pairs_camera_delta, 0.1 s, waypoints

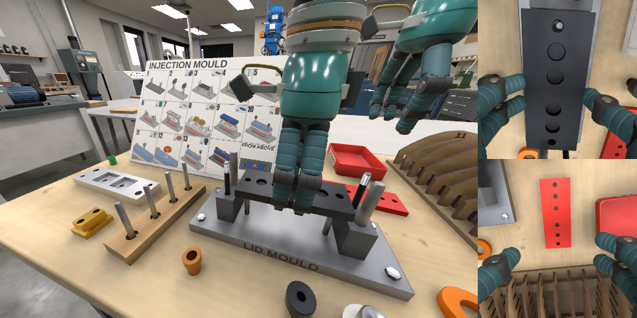R 245 -68 253, 0 89 46, 38 -43 82, 70, tips 0 -44 145, 12 43 147, -12 43 147. L 71 33 215, 0 89 47, 33 -44 84, 50, tips 0 31 145, 12 -36 147, -12 -36 146. Base. Head 2 27. Camera 1070, 0 -89 -45

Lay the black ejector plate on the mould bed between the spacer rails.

R: position x=+0 y=+0 z=+0 grip=+1 thumb thumb_x=+0 thumb_y=+0 thumb_z=+0 index index_x=+0 index_y=+0 index_z=+0 middle middle_x=+0 middle_y=+0 middle_z=+0 | L: position x=+0 y=+4 z=+2 grip=-14 thumb thumb_x=+0 thumb_y=-29 thumb_z=-10 index index_x=+0 index_y=+25 index_z=-6 middle middle_x=+0 middle_y=+24 middle_z=-5 | base forward=+0 left=+0 turn_left=+0.0
